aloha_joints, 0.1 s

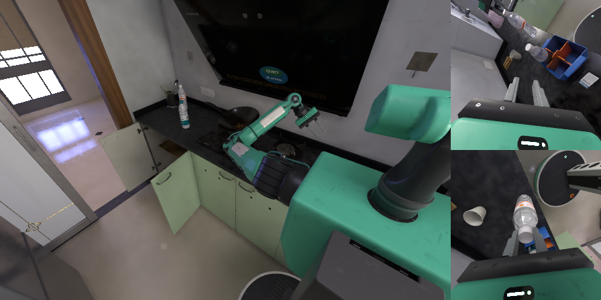R joints 87 59 -80 127 97 -86 -4, 452 -212 1091, -1 20 -98, -95 31 7, 30. L joints 48 51 -27 100 -69 87 -118, 579 247 1152, 2 -80 -60, -38 55 -75, 30. Torso joints 702. Base. Camera -317 104 1687, 59 51 -63, 63 -77 -3
[0.842, 0.885, -0.471, 1.742, -1.208, 1.519, -2.052, 0.27, 1.510, 1.037, -1.394, 2.216, 1.701, -1.506, -0.063, 0.27, 0.702, 0.000, 0.000, 0.000]

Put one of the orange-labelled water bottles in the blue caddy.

[0.834, 0.886, -0.471, 1.742, -1.211, 1.514, -2.060, 0.27, 1.515, 0.925, -1.345, 2.143, 1.866, -1.505, -0.090, 0.00, 0.706, 0.000, 0.000, 0.000]
